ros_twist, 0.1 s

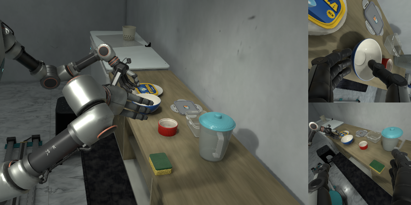R 525 -415 328, 57 70 -43, 72 -68 -15, 126, tips 0 -75 145, 23 74 147, 0 74 147, -23 74 147. L 716 191 111, 61 -36 -71, 31 -71 63, 35, tips 0 27 144, 23 -25 147, 0 -25 147, -23 -25 147. Base. Camera 340 -1205 717, 30 85 -43, 95 -30 7

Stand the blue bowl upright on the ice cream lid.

right_twist: {linear: {x: 0.000, y: 0.000, z: 0.000}, angular: {x: 0.00, y: 0.00, z: 0.00}}
right_gripper: {position: 0.126}
right_thumb: {thumb_x: 0.000, thumb_y: 0.000, thumb_z: 0.000}
right_index: {index_x: 0.000, index_y: 0.000, index_z: 0.000}
right_middle: {middle_x: 0.000, middle_y: 0.000, middle_z: 0.000}
right_ring: {ring_x: 0.000, ring_y: 0.000, ring_z: 0.000}
left_twist: {linear: {x: 0.021, y: -0.032, z: -0.107}, angular: {x: 0.00, y: 0.00, z: 0.09}}
left_gripper: {position: 0.027}
left_thumb: {thumb_x: 0.000, thumb_y: 0.080, thumb_z: 0.020}
left_index: {index_x: 0.000, index_y: -0.026, index_z: 0.010}
left_middle: {middle_x: 0.000, middle_y: -0.026, middle_z: 0.010}
left_ring: {ring_x: 0.000, ring_y: -0.026, ring_z: 0.010}
cmd_vel: {linear: {x: 0.000, y: 0.000}, angular: {z: 0.00}}
